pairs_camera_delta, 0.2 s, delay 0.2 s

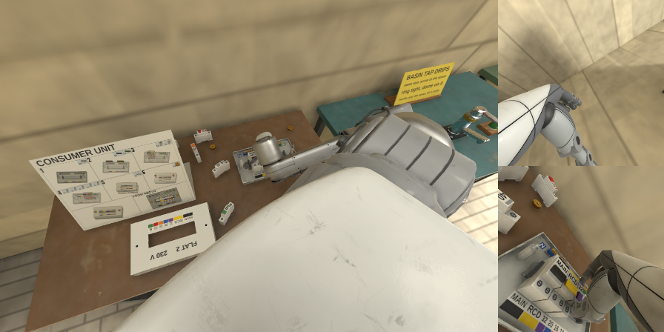R 82 -58 838, 35 37 86, -29 -83 47, 24, tips 14 23 134, 16 77 135, 7 49 68, -12 47 61. L -616 216 -30, -19 -87 45, 98 -20 4, 104, tips 9 10 133, 25 -112 135, 6 -113 135, -11 -113 131. Base. Head -43 58. Camera 759, 0 -53 -85

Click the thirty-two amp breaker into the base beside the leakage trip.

R: position x=-1 y=+6 z=+9 rotation rx=-0.2 ry=+0.1 rz=+0.1 grip=-15 thumb thumb_x=+2 thumb_y=+29 thumb_z=-8 index index_x=+4 index_y=-29 index_z=-9 middle middle_x=+0 middle_y=+0 middle_z=+0 ring ring_x=+0 ring_y=+0 ring_z=+0 | L: position x=+0 y=+1 z=+0 | base forward=+0 left=+0 turn_left=+0.0
